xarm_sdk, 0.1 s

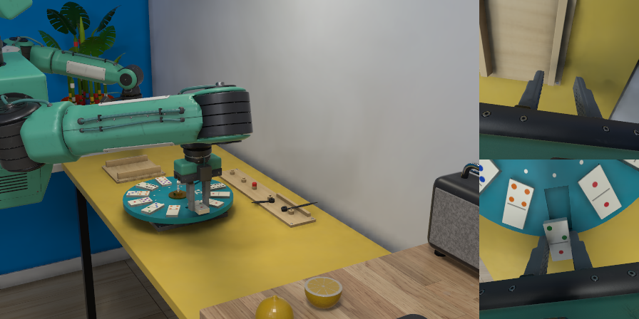R 490 -146 836, 0 0 -100, 100 4 0, 29. L 514 418 844, 0 0 -100, 2 100 0, 42. Base. Camera -94 -1458 1461, 44 83 -33, 88 -47 0
right.set_servo_cartesian([490.4, -145.9, 836.0, -179.9, 0.1, 92.6])
right.set_gripper_position(222)
left.set_servo_cartesian([513.6, 417.7, 844.4, 180.0, -0.2, 179.1])
left.set_gripper_position(323)
base.move(0.0, 0.0, 0.0)

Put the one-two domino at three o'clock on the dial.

right.set_servo_cartesian([495.4, -114.7, 828.2, -180.3, 0.0, 91.1])
right.set_gripper_position(122)
left.set_servo_cartesian([513.6, 418.0, 844.2, 180.0, -0.2, 179.1])
